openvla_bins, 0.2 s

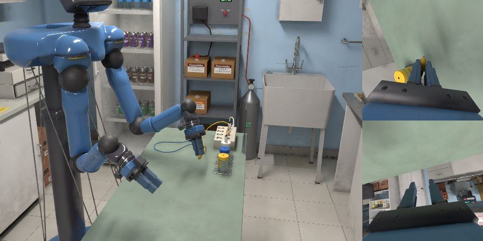R -91 230 1309, 76 64 -10, 38 -31 87, 34. L 86 150 1732, 23 97 -11, -60 23 76, 15. Base. Camera 815, 1 -94 -34

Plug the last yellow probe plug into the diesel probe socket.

128 128 128 128 128 128 91 139 118 123 156 148 96 1 128 128 128
